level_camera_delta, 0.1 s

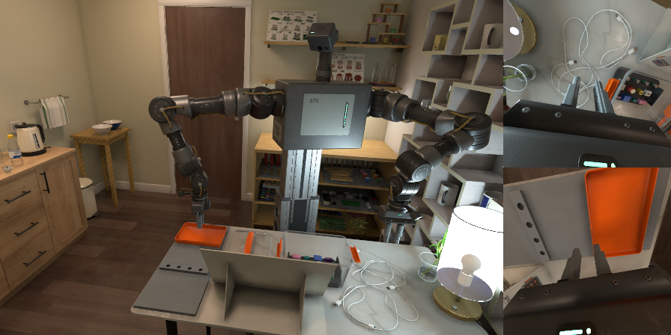R -201 699 1125, 0 100 0, 5 0 100, 24. L 523 605 906, -3 100 -9, -100 -3 5, 26. Base. Camera 838, 1 36 93, 100 -3 0

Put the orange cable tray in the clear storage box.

R483522510500507500500 L500500500 B500500500
